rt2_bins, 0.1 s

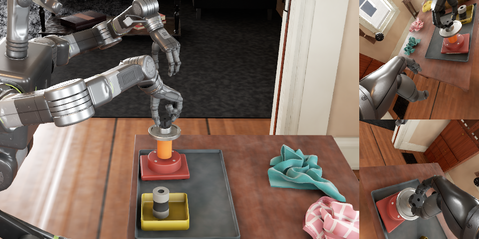R 499 -45 189, 0 0 -100, 74 67 0, 36, tips 15 21 125, 24 71 126, 7 73 126, -10 40 66, -21 39 59. L 478 234 240, 0 0 -100, -77 64 0, 56, tips 15 -11 125, 23 -82 126, 6 -82 125, -10 -40 66, -22 -39 59. Base. Camera 591 -1507 945, -3 89 -46, 100 4 2

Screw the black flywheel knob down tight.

0 128 128 128 128 128 93 204 129 131 127 128 126 127 128 127 127 128 128 128 128 128 128 128 128 128 128 128 128 105 128 128 128 128 128 128 128 128 128 128 128 128 128 128 128 128 128 128
